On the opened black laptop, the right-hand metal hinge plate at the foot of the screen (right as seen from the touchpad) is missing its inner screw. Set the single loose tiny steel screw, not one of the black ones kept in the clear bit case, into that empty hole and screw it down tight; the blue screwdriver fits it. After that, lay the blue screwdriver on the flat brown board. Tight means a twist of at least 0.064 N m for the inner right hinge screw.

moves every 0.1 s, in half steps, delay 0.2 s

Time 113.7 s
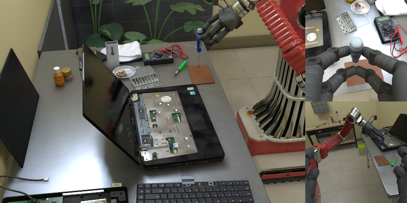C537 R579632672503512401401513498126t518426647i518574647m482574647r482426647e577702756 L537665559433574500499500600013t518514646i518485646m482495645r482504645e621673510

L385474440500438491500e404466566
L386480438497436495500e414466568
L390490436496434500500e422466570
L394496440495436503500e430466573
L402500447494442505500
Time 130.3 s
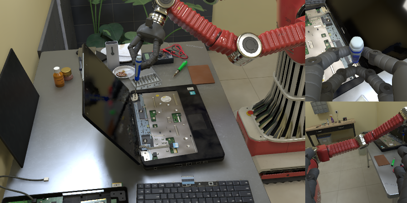C537 R579632672503512401401513498126t518426647i518574647m482574647r482426647e577702756 L486673529471564429405486526012t518514645i518485646m482495645r482504645e576671558

L501496502500488500500
hold
hold
hold
hold
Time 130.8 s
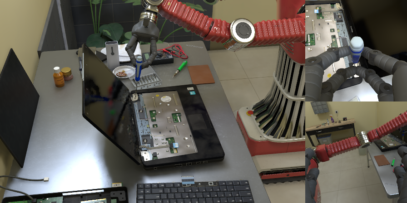C537 R579632672503512401401513498126t518426647i518574647m482574647r482426647e577702756 L486673529480565427402486514012t518514645i518485646m482495645r482504645e574666565

L500498500
hold
L500498500
L500502500500502500500
L502504499500506500500
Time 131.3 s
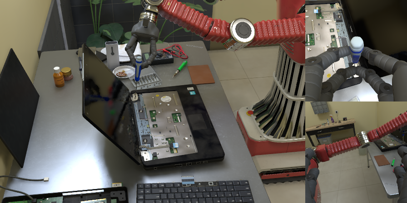C537 R579632672503512401401513498126t518426647i518574647m482574647r482426647e577702756 L486673529480565427402486514012t518514645i518485646m482495645r482504645e574666565

L504504498497514499500
L508502498497522499500
L511502499496530497500
L512504496494540497500e531548430
L512504496494548497500e539544423
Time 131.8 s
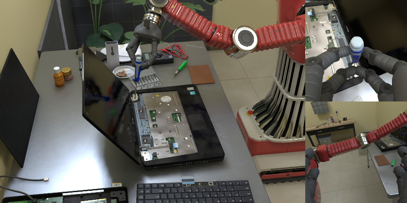C537 R579632672503512401401513498126t518426647i518574647m482574647r482426647e577702756 L487674529470563429405487529012t518514645i518485646m482495645r482504645e576673556

L513502495494550497500
L512502494492550497500
L512502494491552496500
L510502493493552495500
L509502491494550497500
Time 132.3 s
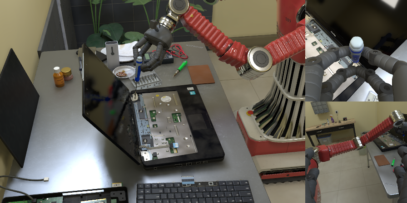C537 R579632672504512401401513498126t518426647i518574647m482574647r482426647e577702756 L489674528443559444426493567012t518514645i518485646m482495645r482504645e587683539

L509500491494550497500e547512448
L509500491494552497500e547508451
L506500490494550497500e543504457
L505500488492550497500
L505500488491552496500
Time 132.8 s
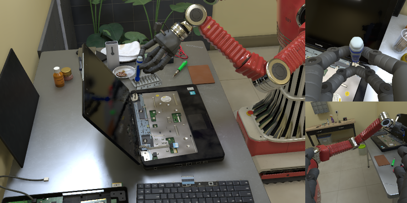C537 R579632672503512401401513498126t518426647i518574647m482574647r482426647e577702756 L490674527424558473467501594012t518514645i518485646m482495645r482504645e599686526

L504500487493552495500
L502500487494550497500
L501500488494550497500
L500500487492550497500
L498500488492552497500
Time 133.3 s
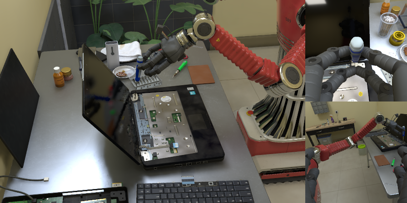C537 R579632672503512401401513498126t518426647i518574647m482574647r482426647e577702756 L491674525420560504512508599012t518514645i518485646m482495645r482504645e605685521

L498500488493552495500
L498500488493550495500
L496500488491548496500
L495500491492544497500t501468481i499547465
L496500493494536497500i499547465
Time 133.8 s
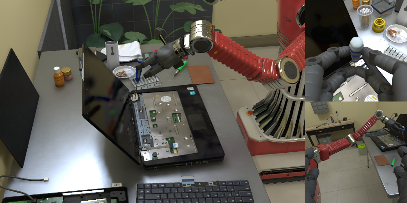C537 R579632672503512401401513498126t518426647i518574647m482574647r482426647e577702756 L490674523430563534553514583012t518514645i518485646m482495645r482504645e600678524

L497500495496528497500i499547465
L498498496496520497500i499547465
L500494500i499547465
L503490501499500498500
L505488502502486499500
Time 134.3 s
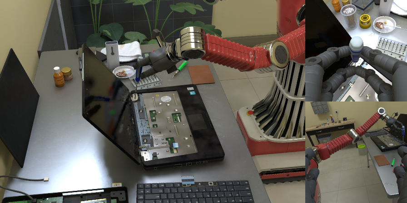C537 R579632672503512401401513498126t518426647i518574647m482574647r482426647e577702756 L490674522439565544568515572012t519514645i518485646m482495645r482504645e593667530

L506490503503472501500
L508494507505460502500
L508494511509452504500e547554460
L507496517511442503500e540554472
L506496520512434505500e516562496
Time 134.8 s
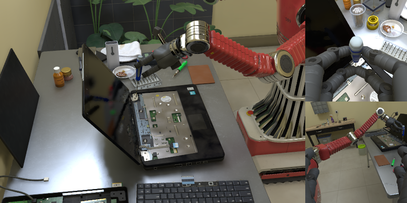C537 R579632672503512401401513498126t518426647i518574647m482574647r482426647e577702756 L490673523428563528546513588012t519514645i518485646m482495645r482504645e601678523

L504496521512426505500e499556512
L500496518514420506500e488536520
L499492516514418506500
L495496521514414506500
L491498521514406506500
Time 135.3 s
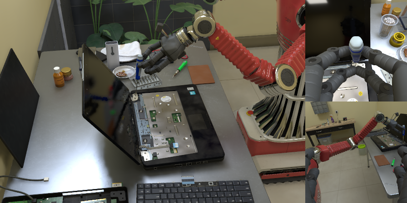C537 R579632672503512401401513498126t518426647i518574647m482574647r482426647e577702756 L491672526422559478474502597012t519514645i518485646m482495645r482504645e600689526

L487498518516404505500
L485494515513406504500e420458598
L486496512513414502500e429444598
L487496509511424503500
L489496506511434503500
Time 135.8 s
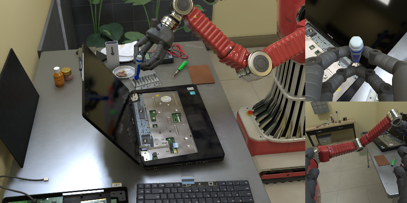C537 R579632672503512401401513498126t518426647i518574647m482574647r482426647e577702756 L487673529456562435413489548012t519514645i518485646m482495645r482504645e582682547

L492496502508448503500
L495498503505460502500
L496498502503478501500
L500498500500492500500
hold
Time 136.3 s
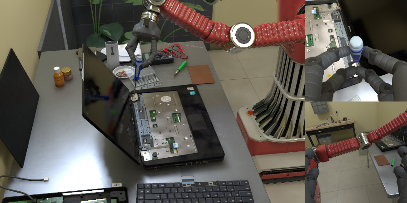C537 R579632672503512401401513498126t518426647i518574647m482574647r482426647e577702756 L486673529479565427402486515012t519514645i518485646m482495645r482504645e573667566

hold
hold
hold
L507496501
L512496501
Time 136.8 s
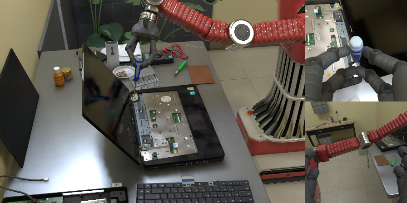C537 R579632672503512401401513498126t518426647i518574647m482574647r482426647e577702756 L486673529480565427402486514012t519514645i518485646m482495645r482504645e573667566

L509498500
hold
L500500500
hold
L502502499
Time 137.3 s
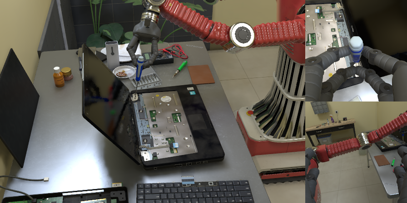C537 R579632672503512401401513498126t518426647i518574647m482574647r482426647e577702756 L487673529480565427402486514012t519514645i518485646m482495645r482504645e573669565

hold
hold
hold
L501498502
hold
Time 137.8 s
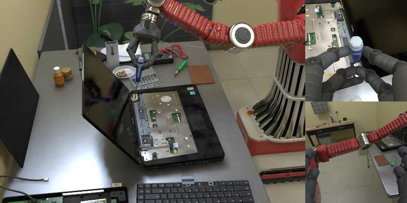C537 R579632672503512401401513498126t518426647i518574647m482574647r482426647e577702756 L487674529480565427402486514012t519514645i518485646m482495645r482504645e573669565

L503498501500504500500
L504498498499510498500
L505500497497518499500
L508500498495526498500
L510500497495536498500
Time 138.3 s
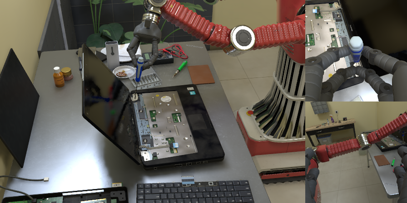C537 R579632672503512401401513498126t518426647i518574647m482574647r482426647e577702756 L487674529475564427403486521012t519514645i518485646m482495645r482504645e575673561

L511500494494544497500e533544433
L511500492494548497500e541542427
L511500492494550497500
L510500493494550497500t499468481i501547464
L507500492492550497500
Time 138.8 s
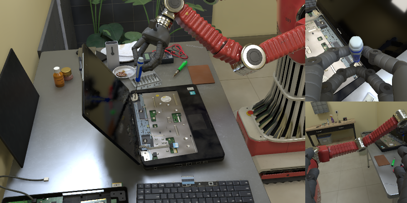C537 R579632672504512401401513498126t518426647i518574647m482574647r482426647e577702756 L489674528450561438418491557012t519514645i518485646m482495645r482504645e583684545

L507500492492550497500i501547465
L508500489494552497500i501547465e545516447
L507498487494552497500i501547465e546508449
L507498487494550497500i501547464
L503498489492550497500i501547464
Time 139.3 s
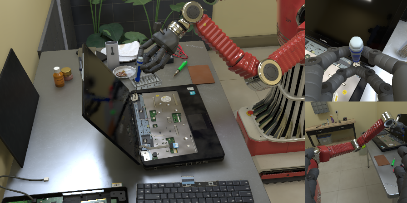C537 R579632672503512401401513498126t518426647i518574647m482574647r482426647e577702756 L490674527427559464455499589012t519514645i518485646m482495645r482504645e595689532

L503498489492550497500i501547464
L502498487494550497500i501547465
L502498486494550497500i501547464
L500498487492550497500i501547464
L500498487492550497500i501547464
